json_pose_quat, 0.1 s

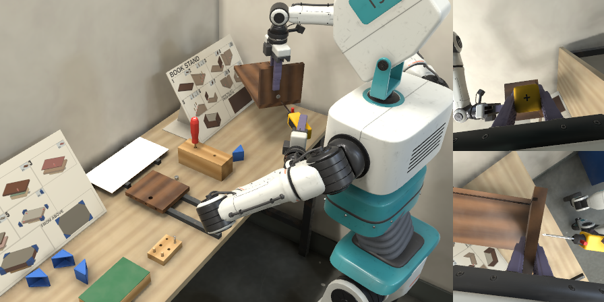R 566 -191 1063, 0 0 -100, -87 50 0, 16. L 382 -118 1016, 52 -85 0, 0 0 -100, 42. Base. Camera -427 1071 1947, 56 -58 -59, -72 -70 0
{"right": {"position": [0.566, -0.191, 1.063], "rotation": [0.000, -0.501, 0.865, 0.001], "gripper": 0.016}, "left": {"position": [0.382, -0.118, 1.016], "rotation": [0.193, -0.191, 0.679, -0.682], "gripper": 0.042}, "base": [0.000, 0.000, 0.000]}

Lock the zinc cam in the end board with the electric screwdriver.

{"right": {"position": [0.566, -0.191, 1.066], "rotation": [0.004, -0.501, 0.866, -0.011], "gripper": 0.000}, "left": {"position": [0.384, -0.118, 1.018], "rotation": [0.194, -0.191, 0.678, -0.683], "gripper": 0.032}}
